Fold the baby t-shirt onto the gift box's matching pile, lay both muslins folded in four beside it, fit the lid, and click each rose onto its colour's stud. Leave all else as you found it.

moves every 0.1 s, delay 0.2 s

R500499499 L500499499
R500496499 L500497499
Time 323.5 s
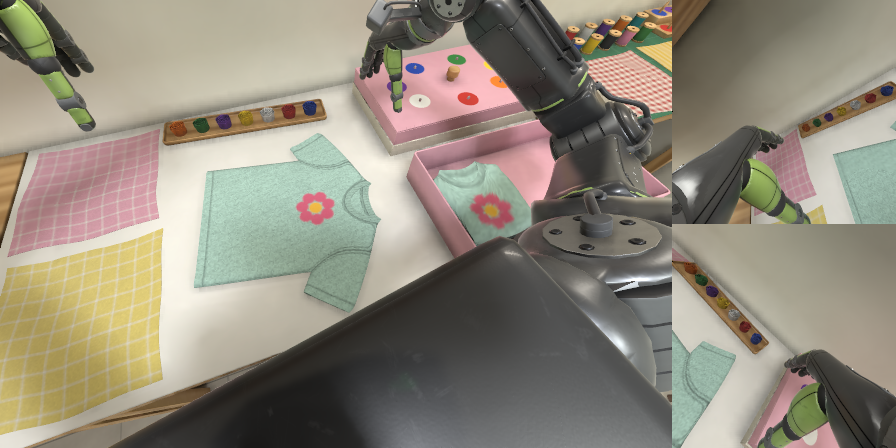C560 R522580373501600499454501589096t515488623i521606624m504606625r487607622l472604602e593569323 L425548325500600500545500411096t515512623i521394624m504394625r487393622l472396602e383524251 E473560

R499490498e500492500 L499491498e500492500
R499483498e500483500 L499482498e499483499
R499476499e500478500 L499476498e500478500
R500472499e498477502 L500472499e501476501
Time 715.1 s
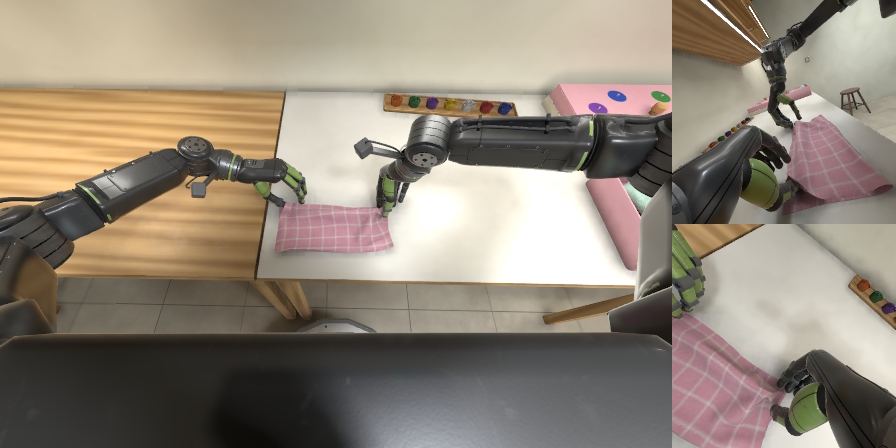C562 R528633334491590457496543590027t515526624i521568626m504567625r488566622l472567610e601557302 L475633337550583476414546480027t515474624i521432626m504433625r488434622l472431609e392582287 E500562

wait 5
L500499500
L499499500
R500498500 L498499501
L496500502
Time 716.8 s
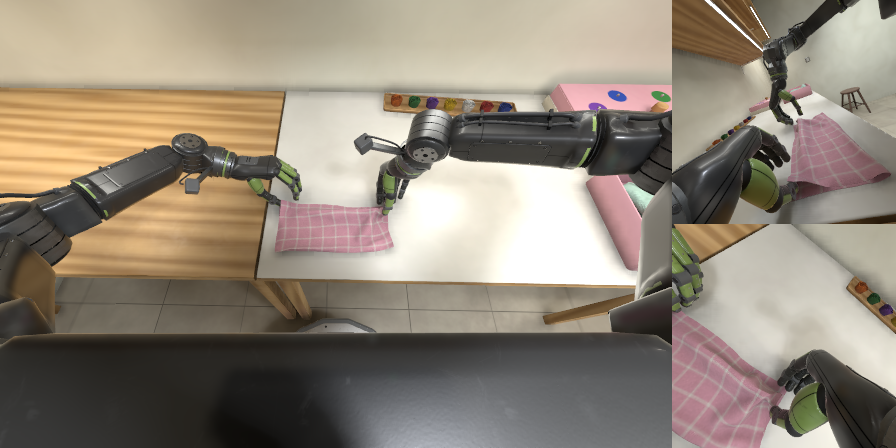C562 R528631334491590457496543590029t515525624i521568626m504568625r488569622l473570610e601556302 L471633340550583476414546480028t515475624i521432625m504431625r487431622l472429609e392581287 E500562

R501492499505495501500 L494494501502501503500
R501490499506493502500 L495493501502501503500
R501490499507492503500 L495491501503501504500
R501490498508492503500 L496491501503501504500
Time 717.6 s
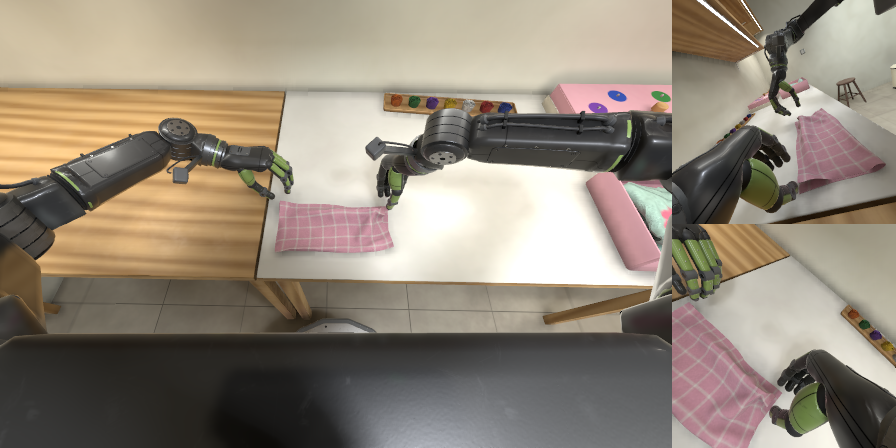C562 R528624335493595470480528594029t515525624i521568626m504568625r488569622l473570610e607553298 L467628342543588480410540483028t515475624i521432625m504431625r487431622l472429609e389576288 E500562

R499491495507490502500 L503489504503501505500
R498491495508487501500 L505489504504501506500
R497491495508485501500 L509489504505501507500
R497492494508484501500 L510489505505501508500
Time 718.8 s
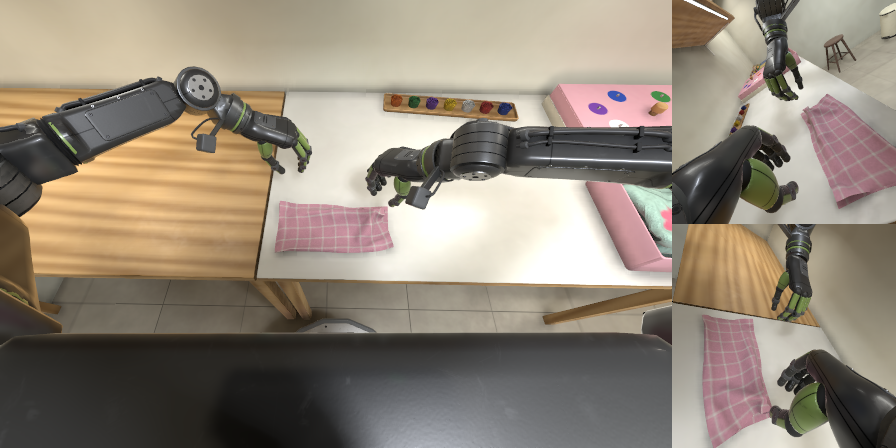C562 R525615330497600500427498568029t515525624i521568626m504568625r488569622l473570610e615550290 L476616350514599496401514491028t515475624i521432625m504431625r487431622l472429609e394562298 E500562

R498498497502496500500 L503497501
L501498500501500501500
R500499499
hold
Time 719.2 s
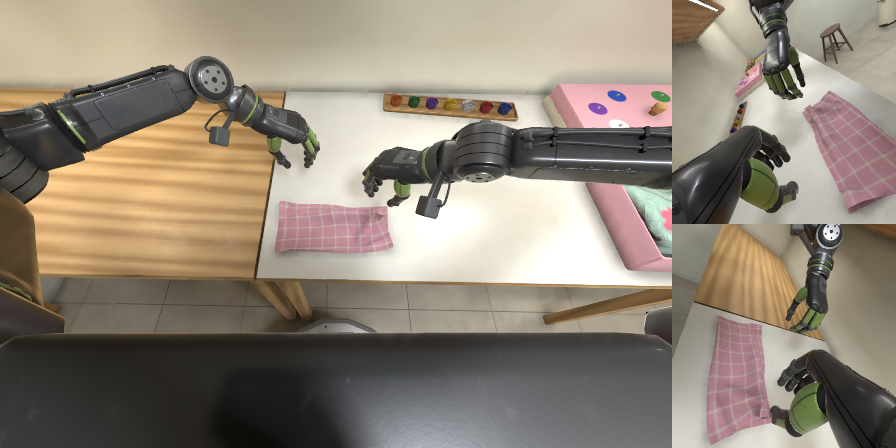C562 R524614329497600505419494559029t515525624i521568626m504568625r488569622l473570610e615549289 L479614351509600499401509492028t515475624i521432625m504431625r487431622l472429609e396559301 E500562

B499500500
L499499499 B490500499
B476500497
B463501496
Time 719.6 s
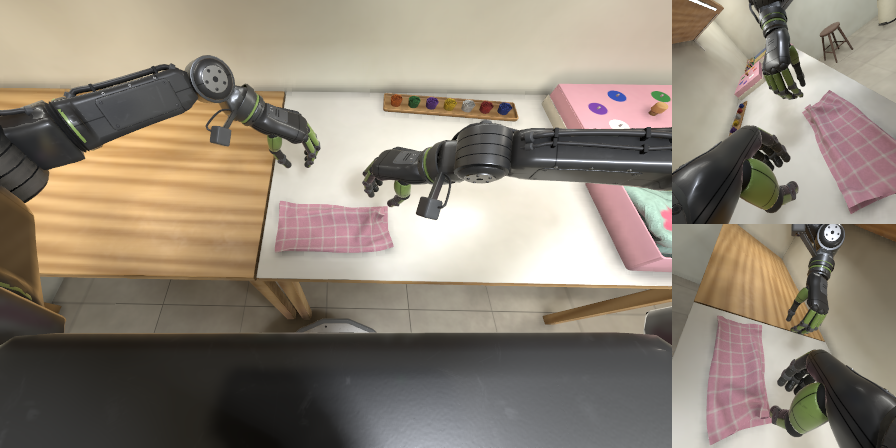C562 R524614329497600506419494559029t515525624i521568626m504568625r488569622l473570610e615549289 L479614351508600500401508493028t515475624i521432625m504431625r487431622l472429609e397559301 E500562

B460501496
B468501497
B484500498
hold
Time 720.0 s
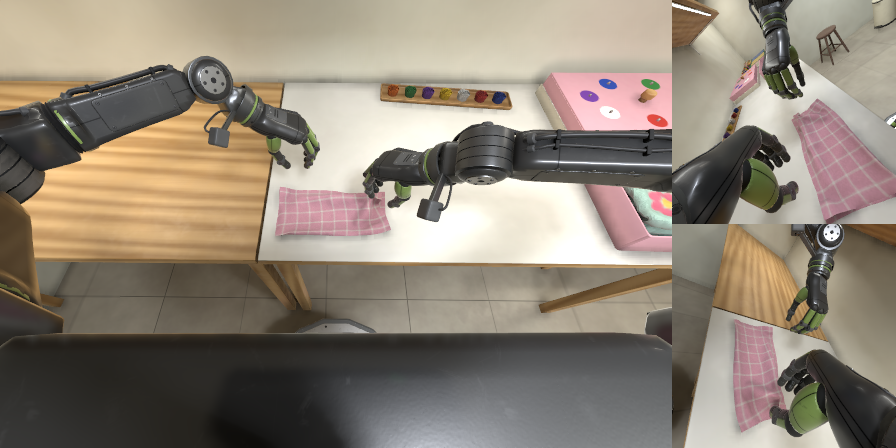C562 R524614328497600506419494559029t515525624i521568626m504568625r488569622l473570610e616549288 L479614350508600500401508493028t515475624i521432625m504431625r487431622l472429609e396559300 E500562

hold
hold
hold
hold
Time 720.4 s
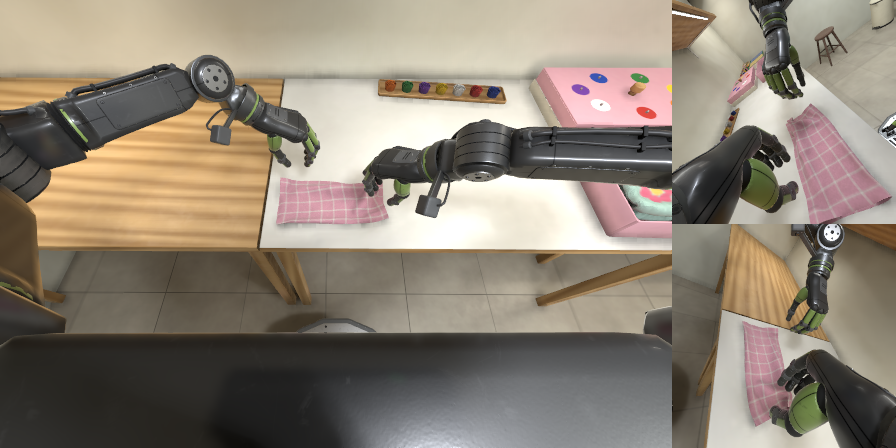C562 R524614330497600505419494559029t515525624i521568626m504568625r488569622l473570610e615549289 L479615352508600499401508492028t515475624i521432625m504431625r487431622l472429609e397559301 E500562

hold
hold
hold
hold
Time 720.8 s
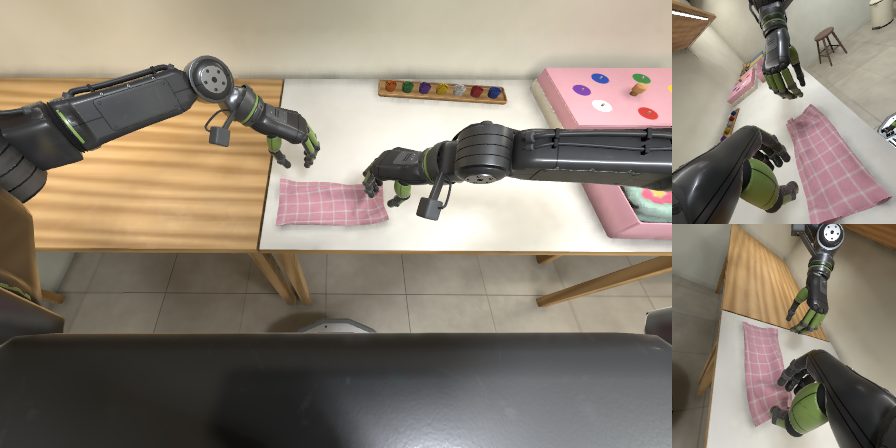C562 R524614329497600506419494559029t515525624i521568626m504568625r488569622l473570610e616549289 L479614351508600500401508493028t515475624i521432625m504431625r487431622l472429609e396559301 E500562

R496500499500498500500 L502500499
R492500497501496499500 L505500498
R488501497501493499500 L508502499500501501500
R485503498502491498500 L510503501499501501500t500501500l500499500
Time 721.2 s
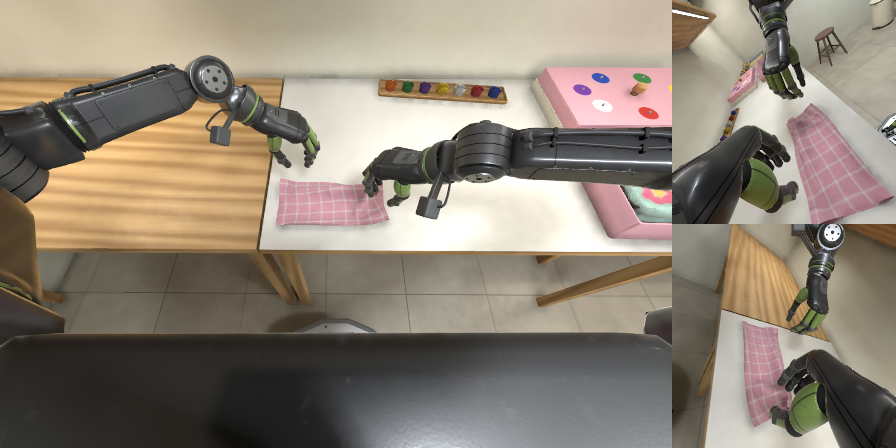C562 R523614329496600505419494558029t515525624i521568626m504568625r488569622l473570610e615549289 L479614351508600500401508492028t515475624i521432625m504431625r487431622l472429609e397559301 E500562

R481504499502489498500 L513505501499501501500
R480505498502487498500 L513506501499501502500
R479505498502487498500 L514506500499502502500
R481505498502487498500 L514505500i500499500r500499500
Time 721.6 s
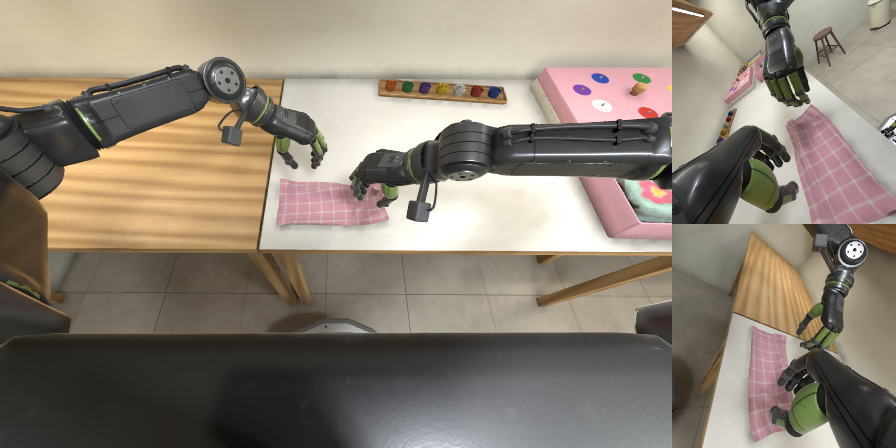C562 R517616329498600507412495547029t515525624i521568626m504568625r488569622l473570610e610549295 L484616352507600498400507494029t515475624i521432625m504431625r487431622l472429609e400560304 E500562

R482506498502486498500 L513506499500502501500
R483507498502487498500 L511507499499502502500
R485508499501490499500 L511508499
R487509500500492499500 L510509499500501501500
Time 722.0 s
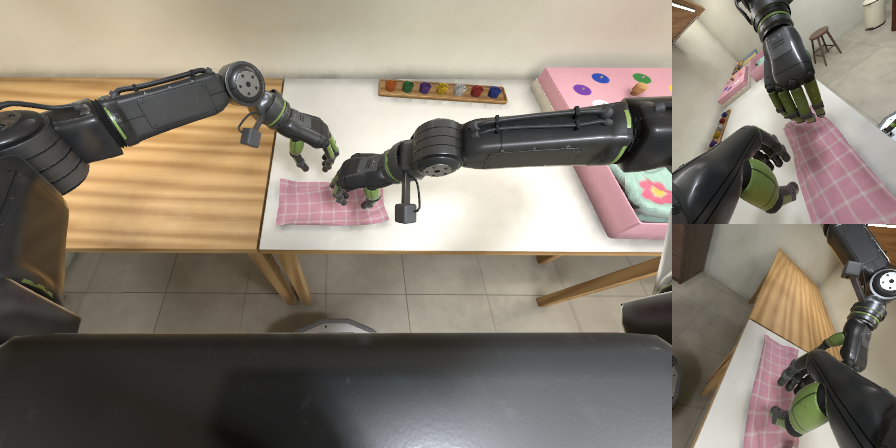C562 R509619328500600510404497527029t515525624i521568626m504568625r488569622l473570610e602548302 L489619352504600497400504496029t515475624i521431625m504431625r487430622l472429609e406562307 E500562

R489509500500493499500 L509509498
R490510499501494500500 L508509498500501501500
R492511500501494500500 L508509497
R493511500500493499500 L508510497499501501500e509502503
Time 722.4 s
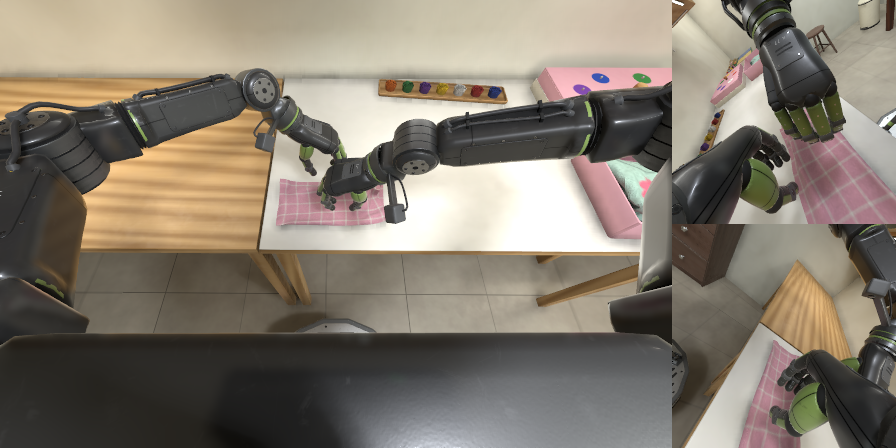C562 R503623329500599510401499514029t515525624i521568626m504568625r488569622l473570610e596549306 L494623352502600496400502498029t515475624i521431625m504431625r487430622l472429609e411564309 E500562

R493509500500494499500 L507509497
R494508500500495500500 L505507498500501501500
R497506500500496500500 L503506498
R498504500 L503503498500501500500
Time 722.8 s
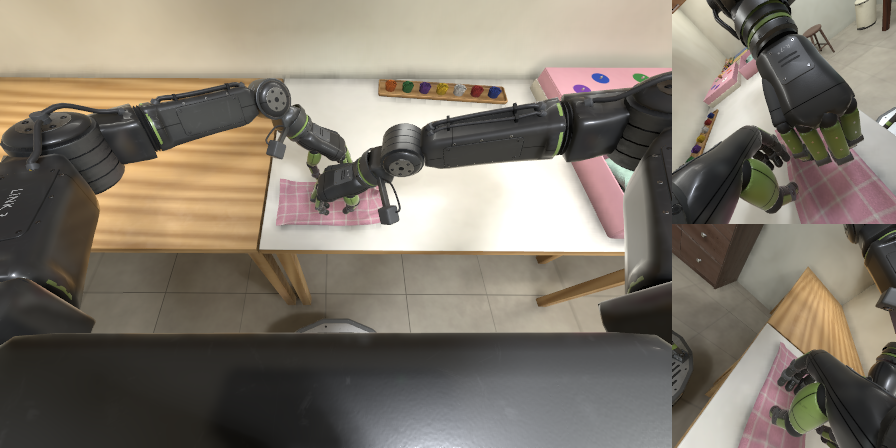C562 R500627329500599510400500505029t515525624i521568626m504568625r488569622l473570610e591551309 L497627351501600495400501499029t515475624i521431625m504431625r487430622l472429609e414565310 E500562

R499502500500499500500 L502501499
hold
hold
hold
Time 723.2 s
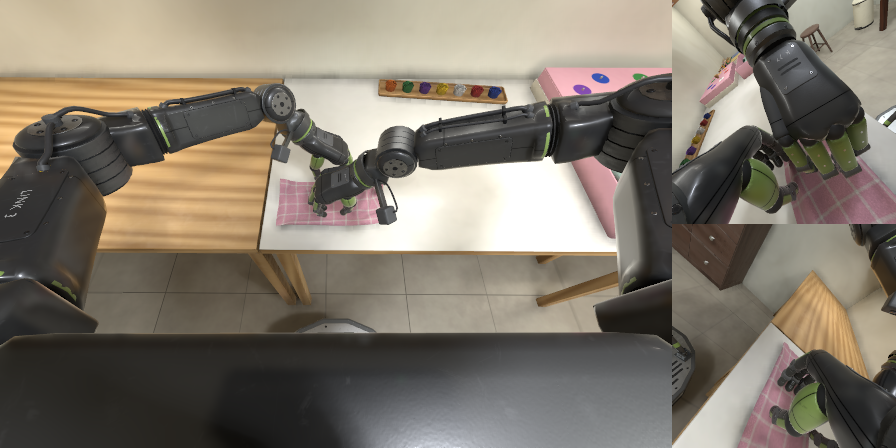C562 R498630329500599510400500500029t515525624i521568626m504568625r488569622l473570610e589553309 L498630350500600495400500501029t515475624i521431625m504431625r487430622l472429609e416566310 E500562

R500501498 L499501499
R500504498 L499504499
R500506498e495502502 L500506499
R500507499501500499500 L500506499
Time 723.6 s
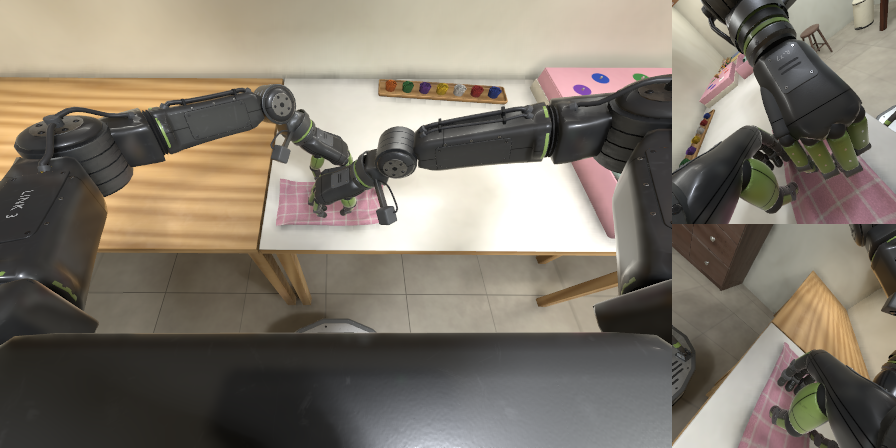C562 R498631329500599510400500500029t515525624i521568626m504568625r488569622l473570610e589553309 L498631350501600495400501501029t515475624i521431625m504431625r487430622l472429609e416566310 E500562

R500507499 L500507498
R500506498 L500507498
R500506498 L500506499
R500505499 L500504499
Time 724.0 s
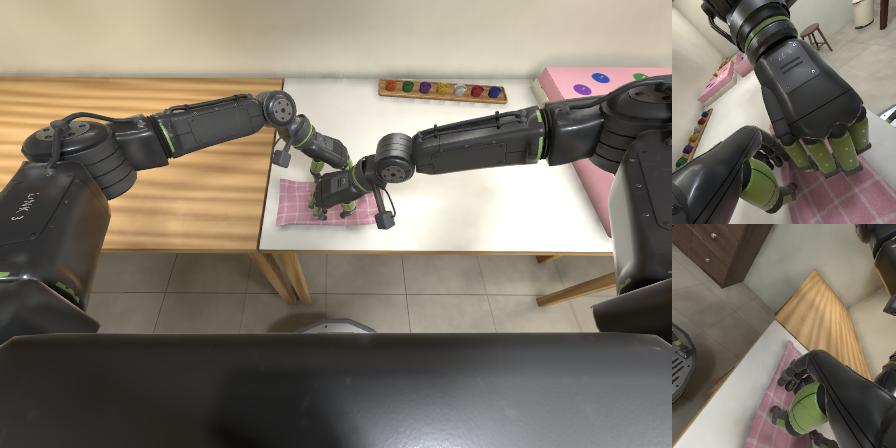C562 R498634329501599511400501500029t515525624i521568626m504568625r488569622l473570610e588553310 L498634350501600495400501500029t515475624i521431625m504431625r487430622l472429609e417568310 E500562

L500502499
hold
R499499498
hold
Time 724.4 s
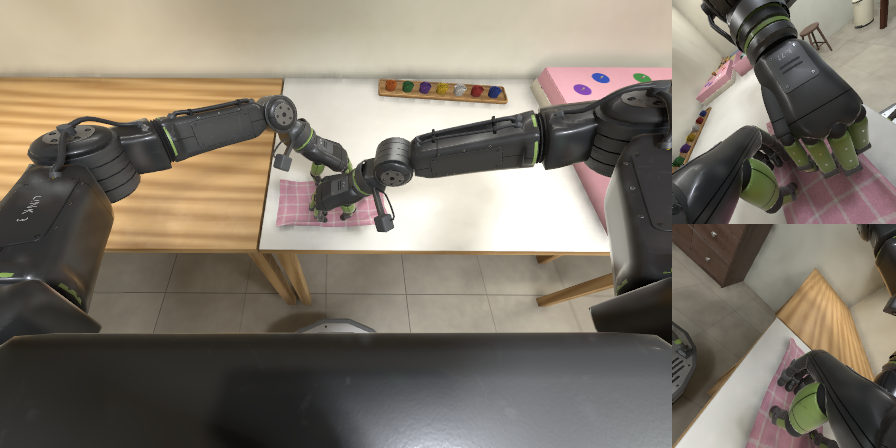C562 R498636329501599511400501500028t515525624i521568626m504568625r488569622l473570610e588555310 L498636350501600495400501500029t515475624i521431625m504431625r487430622l472429609e417569310 E500562

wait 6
R500500499 L500500499
R500502499 L500502499
R500503499 L500503499
R500504499 L500503499
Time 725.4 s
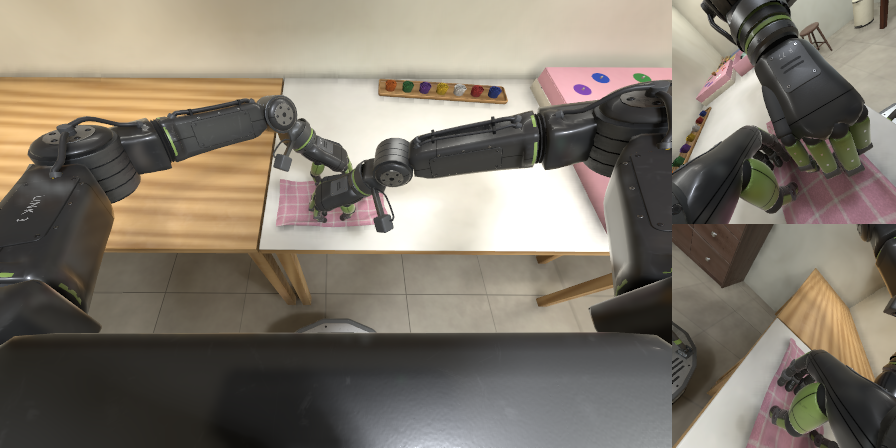C562 R498636329501599511400501500028t515525624i521568626m504568625r488569622l473570610e588555310 L498636350501600495400501500029t515475624i521431625m504431625r487430622l472429609e417569310 E500562

L499503498m500499500
L499503499
Rt500501500 L499504499m500498501
Ri501502500 Lt500497500m500499501r500505500l500505500
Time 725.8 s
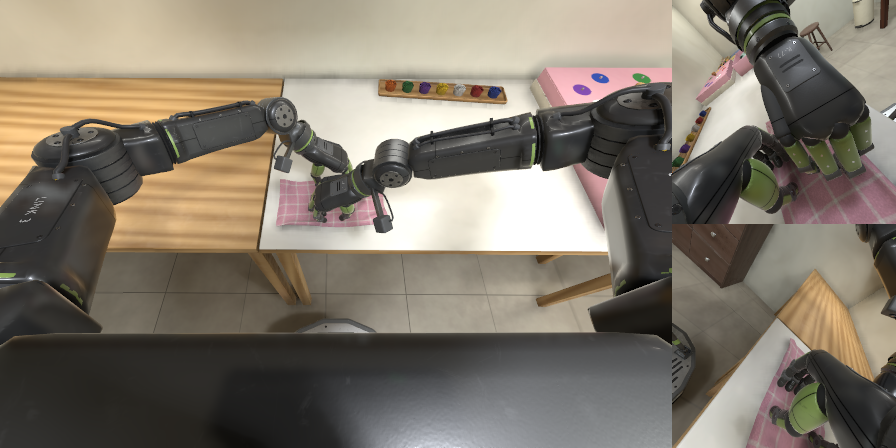C562 R498636329500599511400500500028t515525624i521567625m504568625r488569622l473570610e588556310 L498637351501600495400501500029t515476624i521431625m504432625r487430622l472429609e417570310 E500562

Lt501492499i500503500m500501501
Ri501503500 Lt501487497i500506499m500502500
Ri500503501 L499503498i500506499m500503500r500502500
Lt500496499i500503499r500502500l501502500
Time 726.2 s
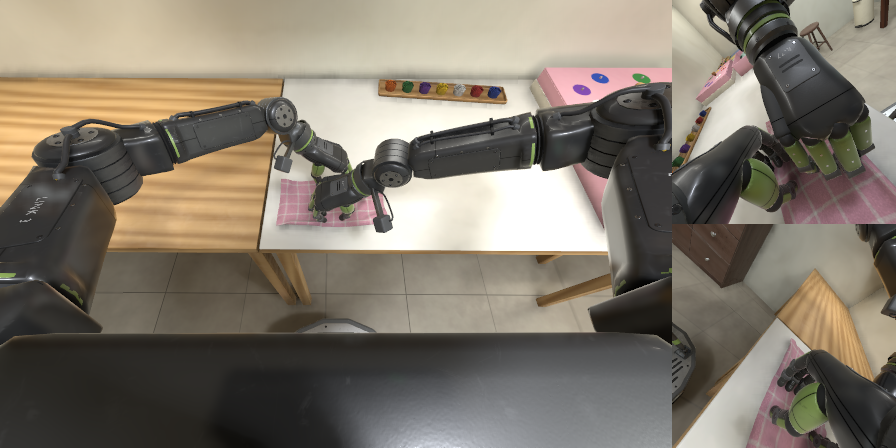C562 R498636330500599511400500501028t515525624i521567625m504568625r488569622l473570610e588556311 L498637351501600495400501500024t516471623i521432625m504432624r487435622l472433609e417570310 E500562

Lt500502501i500500501r500502500
Lt499504502r500502500l500502500
Rt500501501 Lt499504502i500498501
Li500499500m500500501r500502500l500502500
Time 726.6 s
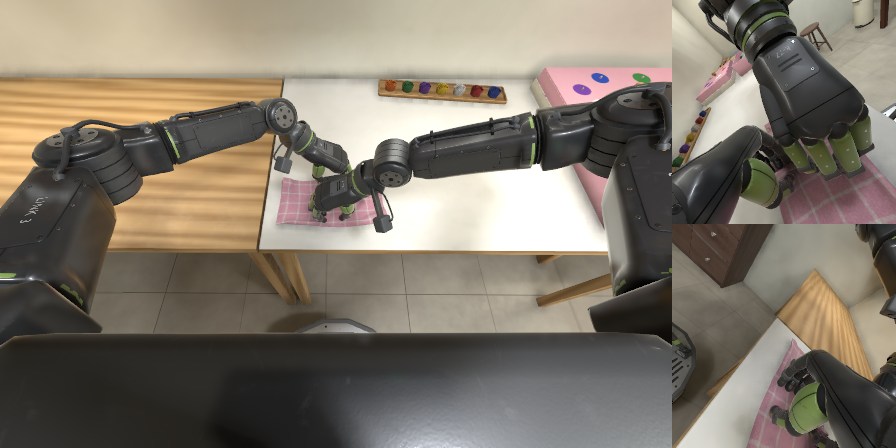C562 R498636329500599511400500500028t515525624i521567625m504568625r488569622l473570610e587556310 L498637351501600495400501500014t516465622i521436625m504435624r487437622l473435609e417570310 E500562

Lr500502500l500502500
Ri500503501 L500499500500500500500t500503500l500502500
L499499499t500503501
L499500499
Rt500500499 L499499499500499501500t500502501
Ri500504501 L499498499r500501500
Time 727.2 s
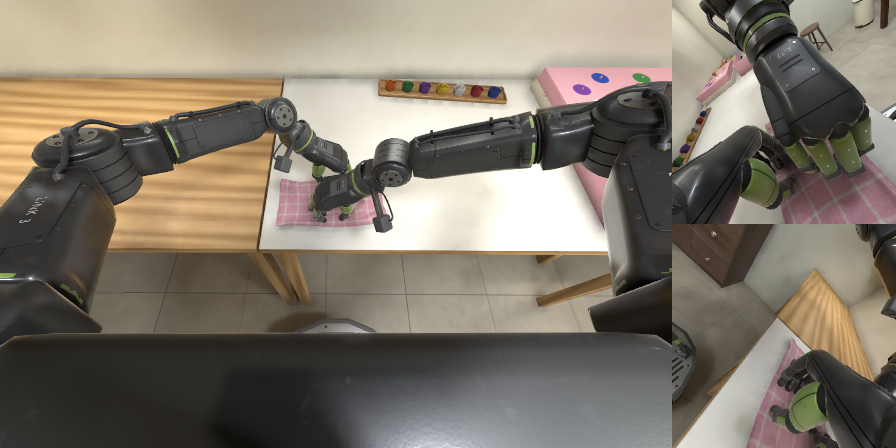C562 R498636329500599511400500500027t515526625i521568625m504568625r488569622l473570610e587556310 L498637351501600495400501500018t515469624i521436625m504436624r487440622l472438609e417570310 E500562

Rt501499499 Lt500501500
hold
L500498499
hold
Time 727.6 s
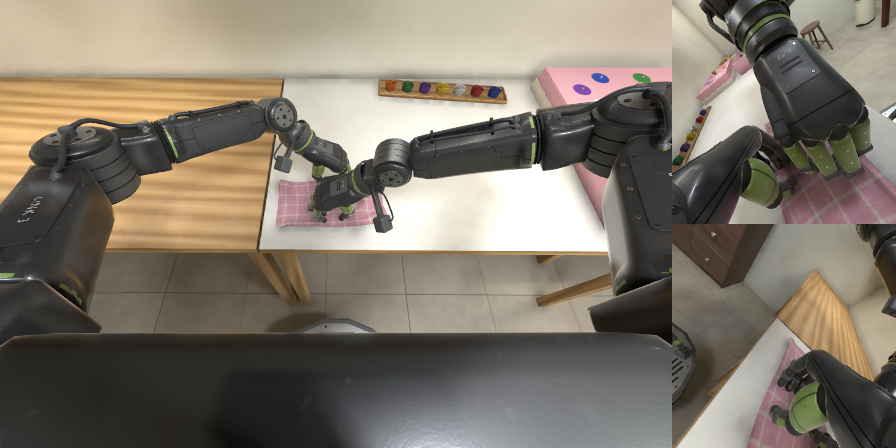C562 R498636329500599511400500500027t515525624i521567625m504568625r488569622l473570610e587556310 L498636350500600495400500500019t515470624i521436625m504435625r487440622l472438609e417570310 E500562

Rt500500501i501505501
Lt500506501i500495501m500495501r500490500l500491500
Ri501506501
Rt499500500 Lt500504500l500492500
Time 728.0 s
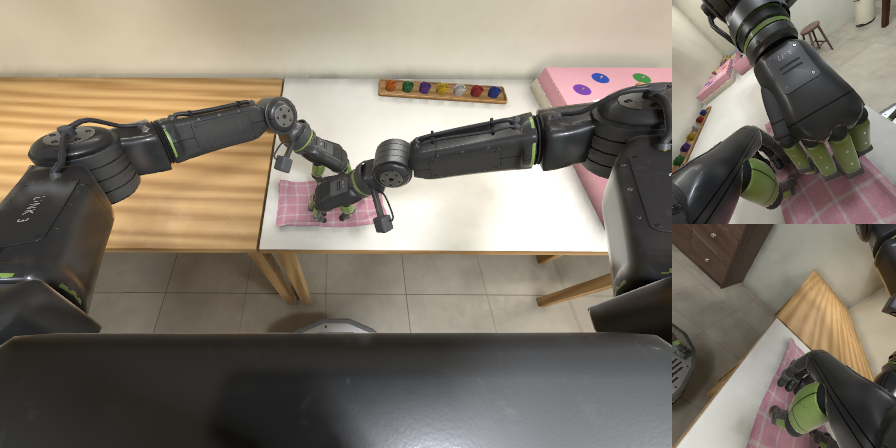C562 R498636329500599511400500500028t515525624i521567625m504568625r488569622l473570610e588556310 L498636350500600495400500500020t515470624i521435625m504435625r487440622l472438609e417570310 E500562

hold
Lt500499500i500502500m500502500r500501500l500501500
Ri500506501 L499497500500501499500
L499496500500501498500t500499500
hold
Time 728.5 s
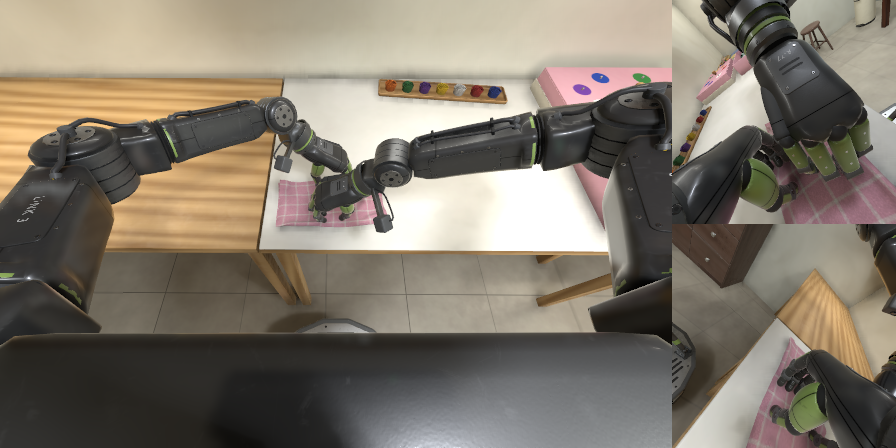C562 R498636329500599511400500500027t515526624i521568625m504568625r488569622l473570610e588556310 L498636350500600495400500500029t515475625i521431626m504431626r487431622l472429609e417570310 E500562

Rt500499500
L500499500
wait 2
Rt500499500
hold
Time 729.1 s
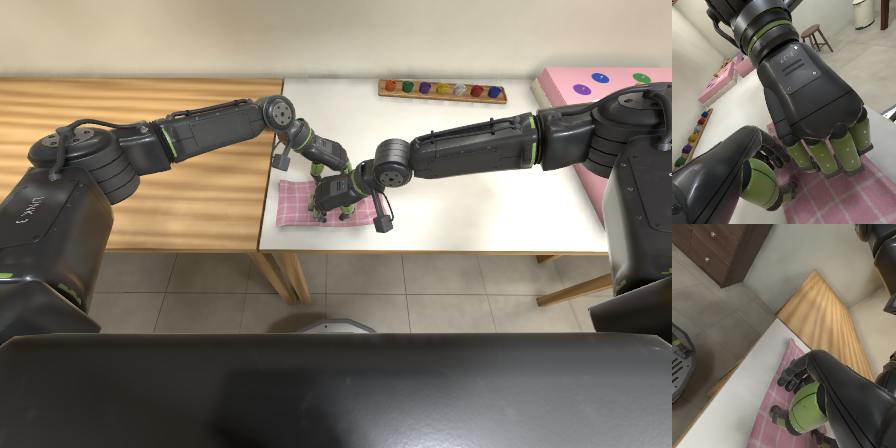C562 R498636329500599511400500500028t515525624i521568625m504568625r488569622l473570610e588556310 L498635351502600495400502500026t515474625i521433626m504433626r487432622l472430609e416570310 E500562

Ri500507501
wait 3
R501503499500500500500 L500501499
R501503499500500501500 L500504499
L500505499
L500504499
R500502499 L499505498
Rt501498501i500503501
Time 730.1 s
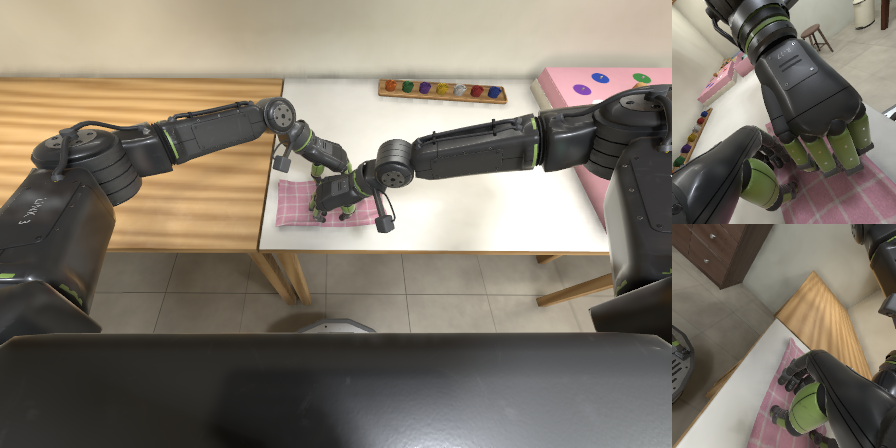C562 R498636329499599511400499500029t515526624i521571626m504568625r488569622l473570610e588556310 L498636351502600495400502500026t515474625i521433626m504433625r487432622l472430609e417571310 E500562

R500503499 L499504499m499499500
Ri501502500 L499503499
Lt499499500
Ri501502500
Ri500501500
Rt501498500
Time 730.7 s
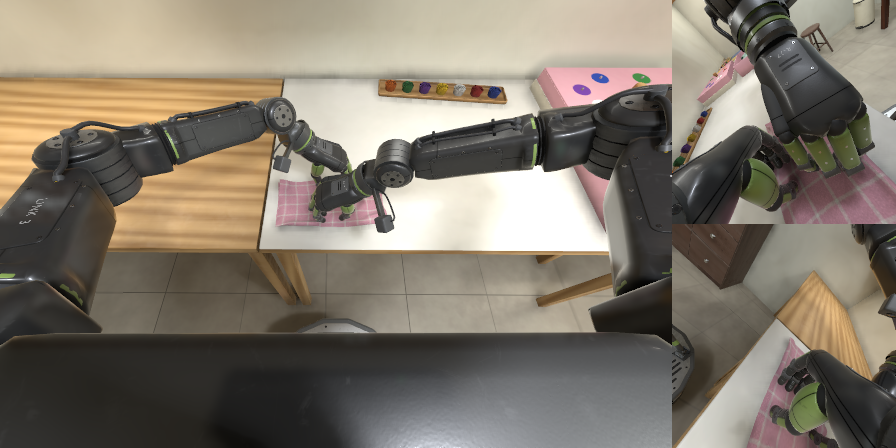C562 R498636330499599511400499500029t515526624i521571625m504568625r488569622l473570610e588556310 L498636351502600495400502500026t515474624i521433626m503433625r487432622l472430609e417571310 E500562

Ri499500500 Lm501499501
hold
Ri500499500 Lt499500500
Rt501500500r500495500l500496500 L500503498
Rt501506499i500497500m500498500 L500503498500500501500
Rt501512498i500494499m500497499 Lm500498500
Rt501515496i500492498m500496499l500498500 Lt499495500i500506500m500504500r500505500l500505500
Rt501513496i500491498m500496499r500498500l500498500 Lt500495500
